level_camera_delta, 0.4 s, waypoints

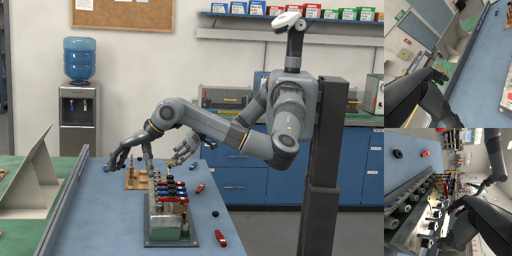R -41 539 1716, -76 64 -9, 2 -12 -99, 37, tips 16 9 124, 27 81 125, 6 45 64, -14 43 56. L -155 450 1316, -7 99 -15, 92 1 -38, 96, tips 17 13 122, 29 -106 123, 6 -107 125, -18 -107 121. Base. Camera 719, 1 23 97, 100 -5 0

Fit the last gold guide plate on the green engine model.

R500508500500500500485t503521498i499480497m500500500r500500500 L501500501 B500500500
